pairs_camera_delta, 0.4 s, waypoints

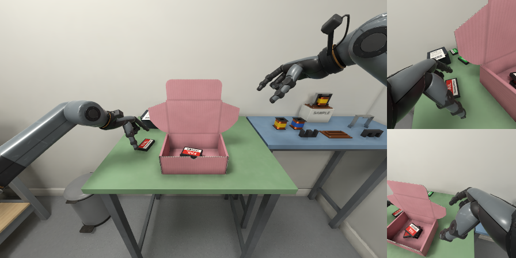R 232 -112 442, -59 67 46, 5 -53 84, 48, tips 17 2 124, 28 90 125, 6 44 75, -13 40 66. L -224 35 603, 39 76 52, -3 58 -82, 68, tips 17 11 123, 29 -104 124, 6 -44 75, -13 -40 67. Base. Head 0 30. Camera 411, 0 -87 -50

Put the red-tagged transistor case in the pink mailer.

R: position x=+46 y=-38 z=-26 rotation rx=+0.7 ry=-3.0 rz=+0.7 grip=+1 thumb thumb_x=+0 thumb_y=+0 thumb_z=+0 index index_x=+0 index_y=+0 index_z=+0 middle middle_x=+0 middle_y=+0 middle_z=+0 ring ring_x=+0 ring_y=+0 ring_z=+0 | L: position x=-8 y=-9 z=+48 rotation rx=-5.2 ry=-1.7 rz=+11.8 grip=+1 thumb thumb_x=+0 thumb_y=+0 thumb_z=+0 index index_x=+0 index_y=+0 index_z=+0 middle middle_x=+0 middle_y=+0 middle_z=+0 ring ring_x=+0 ring_y=+0 ring_z=+0 | base forward=+0 left=+0 turn_left=+0.0 | head pan=-0.5 tilt=+0.5
